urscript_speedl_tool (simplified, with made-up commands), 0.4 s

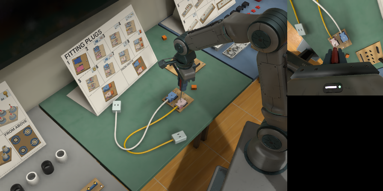R 130 1046 943, 0 100 0, -34 0 94, 20. Base. Camera 1932, -2 76 65, 100 2 0

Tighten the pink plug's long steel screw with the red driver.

speedl(in_tool([-0.002, -0.003, 0.005, 0.00, 0.00, -0.77]), a=5)
rq_move(221)
set_base([0.000, 0.000, 0.000])
